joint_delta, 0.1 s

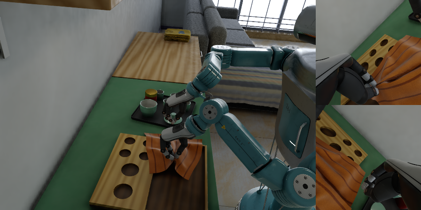R joints 103 10 -84 84 -130 89 -100, 632 -5 83, 0 0 -100, 99 -14 0, 0, tips 11 48 121, 21 52 124, 3 62 126. L joints 78 32 -46 94 43 -87 34, 657 187 82, 0 0 -100, -99 14 0, 0, tips 16 -29 123, 21 -44 123, 5 -43 124. Torso joints 155. Base. Camera 752 818 659, -5 -85 -52, -100 3 6

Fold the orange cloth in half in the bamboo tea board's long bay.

R502476498478499500503555t503463504i501531502m501519500 L494514507497507510487500t502470488i497517490m501507495
